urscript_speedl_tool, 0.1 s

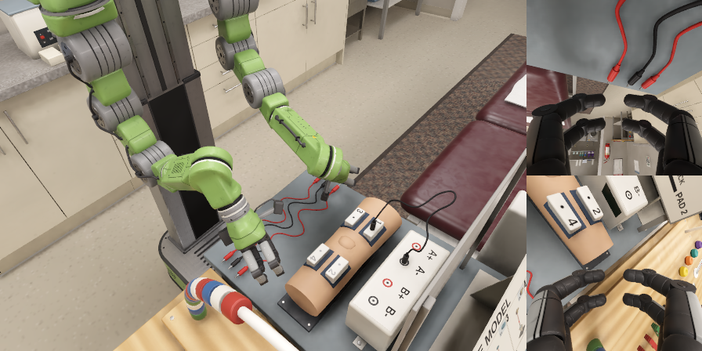R -30 665 384, 41 82 -41, 15 -50 -85, 22, tips 19 -19 131, 18 19 131, -18 19 131, -18 -19 131. L 169 770 769, 26 77 59, -91 0 41, 22, tips 19 19 131, 18 -19 130, -18 -19 130, -18 19 130. Base. Camera 1566, -5 70 71, 100 7 0

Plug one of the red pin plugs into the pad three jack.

speedl(in_tool([0.000, 0.000, 0.000, 0.00, 0.00, 0.00]), a=5) # right
rq_move(210) # right
set_thumb([0.000, 0.000, 0.000]) # right
set_index([0.000, 0.000, 0.000]) # right
set_middle([0.000, 0.000, 0.000]) # right
set_ring([0.000, 0.000, 0.000]) # right
speedl(in_tool([0.044, -0.001, 0.035, 0.03, -0.50, -0.01]), a=5) # left
rq_move(210) # left
set_thumb([0.000, 0.000, 0.000]) # left
set_index([0.000, 0.000, 0.000]) # left
set_middle([0.000, 0.000, 0.000]) # left
set_ring([0.000, 0.000, 0.000]) # left
set_base([0.000, 0.000, 0.00])
